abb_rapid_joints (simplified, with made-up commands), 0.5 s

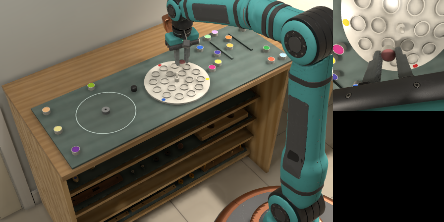R joints -13 4 109 0 67 13, 655 139 82, 0 0 -100, 0 100 0, 25. Camera -590 687 1123, 68 -26 -69, -38 -93 -2
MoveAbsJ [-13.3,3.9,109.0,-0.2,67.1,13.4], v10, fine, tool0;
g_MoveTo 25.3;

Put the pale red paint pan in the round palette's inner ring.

MoveAbsJ [-16.5,6.9,107.6,0.2,65.3,16.5], v100, fine, tool0;
g_MoveTo 15.4;
